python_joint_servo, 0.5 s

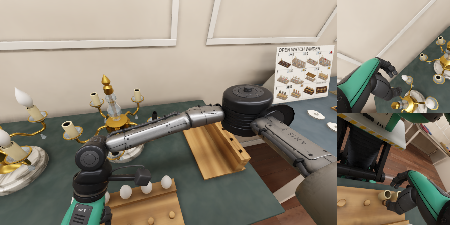R joints 91 12 -98 107 113 -66 -69, 236 101 88, 1 0 -100, -91 42 -1, 41, tips 15 19 124, 24 75 125, 7 75 125, -10 41 66, -21 39 60. L joints 119 61 -68 85 88 -94 14, 536 328 462, -1 -1 -100, -98 20 1, 35, tips 15 -22 125, 23 -72 126, 7 -72 125, -10 -40 66, -22 -39 59. Torso joints 220. Base. Head -14 32. Camera 154 -22 519, 73 -21 -65, -24 -97 4
right.servo_j([1.584, 0.215, -1.719, 1.874, 1.976, -1.148, -1.198])
right.gripper.move(0.041)
right.move_thumb(0.015, 0.019, 0.124)
right.move_index(0.024, 0.075, 0.125)
right.move_middle(0.007, 0.075, 0.125)
right.move_ring(-0.010, 0.041, 0.066)
right.move_little(-0.021, 0.039, 0.060)
left.servo_j([2.073, 1.060, -1.187, 1.484, 1.540, -1.646, 0.248])
left.gripper.move(0.035)
left.move_thumb(0.015, -0.022, 0.125)
left.move_index(0.023, -0.072, 0.126)
left.move_middle(0.007, -0.072, 0.125)
left.move_ring(-0.010, -0.040, 0.066)
left.move_little(-0.022, -0.039, 0.059)
torso.move(0.220)
base.move(0.000, 0.000, 0.000)
head.move(-0.250, 0.556)

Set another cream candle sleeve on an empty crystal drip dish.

right.servo_j([1.569, 0.218, -1.731, 1.870, 1.960, -1.137, -1.206])
right.gripper.move(0.040)
right.move_middle(0.007, 0.074, 0.125)
left.gripper.move(0.034)
left.move_thumb(0.016, -0.023, 0.125)
left.move_little(-0.021, -0.039, 0.059)
